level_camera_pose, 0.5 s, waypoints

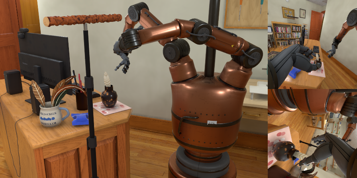R -87 376 1607, -51 74 -43, 66 2 -75, 78, tips 13 -6 104, 17 85 106, 3 85 105, -11 85 102. L -40 197 1256, 33 52 79, 89 12 -45, 28, tips 13 -19 105, 18 -60 105, 3 -60 105, -10 -60 103. Camera 598, 0 30 96, 100 1 0
R478594652449574457566502425078t500500500i500500500m500500500r500500500 L490549564533552579589512455028t500500500i500500500m500500500r500500500

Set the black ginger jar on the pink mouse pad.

done
